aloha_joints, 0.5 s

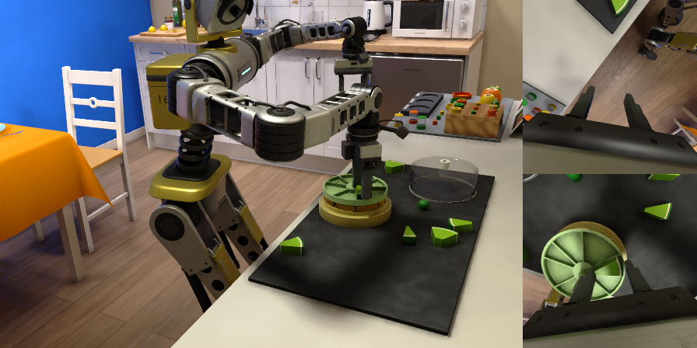R joints 84 41 -88 109 -95 90 46, 414 -141 916, 0 0 -100, 38 -92 0, 53. L joints 98 84 -88 118 -84 99 -43, 344 370 996, 0 0 -100, -98 -21 0, 53. Torso joints 398. Base. Camera 480 -1226 1411, -25 89 -39, 97 25 -5
[1.706, 1.467, -1.528, 2.065, -1.470, 1.724, -0.752, 0.48, 1.462, 0.709, -1.529, 1.899, -1.660, 1.570, 0.798, 0.48, 0.398, 0.000, 0.000, 0.000]

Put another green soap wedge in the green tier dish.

[1.708, 1.467, -1.526, 2.064, -1.468, 1.727, -0.752, 0.48, 1.513, 0.708, -1.530, 1.583, -1.616, 1.574, 0.670, 0.55, 0.397, 0.000, 0.000, 0.000]
